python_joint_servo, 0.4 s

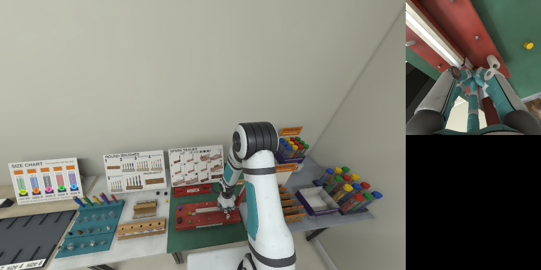R joints 0 37 131 -19 13 109, 423 -17 83, -1 -8 -100, 0 -100 8, 7, tips 0 -12 147, 9 -3 146, 6 10 146, -7 8 146, -9 -2 146. Torso joints 756. Base. Camera 29 177 958, 80 -9 -60, -11 -99 0
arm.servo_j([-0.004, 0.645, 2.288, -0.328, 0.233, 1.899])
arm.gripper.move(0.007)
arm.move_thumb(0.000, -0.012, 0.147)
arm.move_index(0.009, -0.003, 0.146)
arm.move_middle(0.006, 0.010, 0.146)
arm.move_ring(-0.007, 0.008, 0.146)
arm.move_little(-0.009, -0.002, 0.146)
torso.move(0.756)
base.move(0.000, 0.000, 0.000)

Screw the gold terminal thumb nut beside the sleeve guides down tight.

arm.servo_j([-0.001, 0.647, 2.291, -0.332, 0.224, 1.071])
arm.gripper.move(0.000)
arm.move_thumb(0.000, -0.009, 0.145)
arm.move_index(0.006, -0.002, 0.144)
arm.move_middle(0.005, 0.007, 0.144)
arm.move_ring(-0.005, 0.007, 0.144)
arm.move_little(-0.007, -0.003, 0.144)
